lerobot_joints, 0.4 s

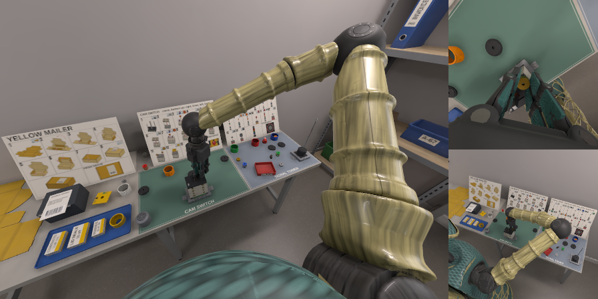R joints 126 36 53 126 -72 -63 -51, 568 -91 133, -1 1 -100, -80 -60 0, 20. Torso joints 541. Base. Camera 128 -30 637, 70 -27 -66, -36 -93 0
{"j1.pos": 126.4, "j2.pos": 36.3, "j3.pos": 52.8, "j4.pos": 126.4, "j5.pos": -72.4, "j6.pos": -62.9, "j7.pos": -50.8, "grip.pos": 18, "t1.pos": 541.3, "forward.pos": 0.0, "left.pos": 0.0, "turn_left.pos": 0.0}

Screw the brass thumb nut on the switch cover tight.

{"j1.pos": 127.3, "j2.pos": 35.6, "j3.pos": 51.8, "j4.pos": 126.3, "j5.pos": -71.7, "j6.pos": -62.2, "j7.pos": -39.4, "grip.pos": 13, "t1.pos": 540.9, "forward.pos": 0.0, "left.pos": 0.0, "turn_left.pos": 0.0}
